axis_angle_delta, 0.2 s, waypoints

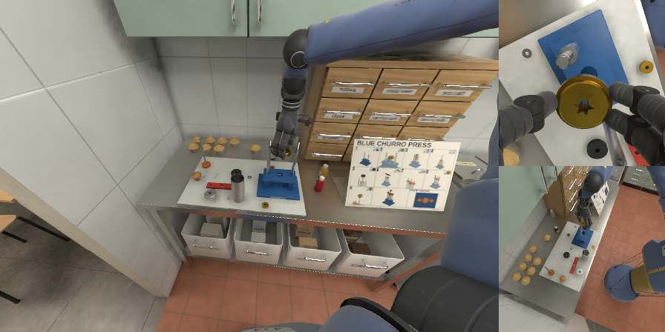R 665 -309 231, -1 -1 -100, -66 75 0, 48, tips 0 -36 176, 15 36 178, -15 35 178. Base. Head -14 40. Camera 139 -28 633, 74 -18 -65, -24 -97 0

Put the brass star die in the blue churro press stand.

position: 0.0 0.0 -8.0; rotation: 0.03 -0.06 -1.00 3.7; gripper: 3.4; thumb: 0.0 1.9 -0.5; index: 0.0 -1.6 -0.4; middle: 0.0 -1.5 -0.3
base: 0.0 0.0 0.1
head: 0.2 0.0
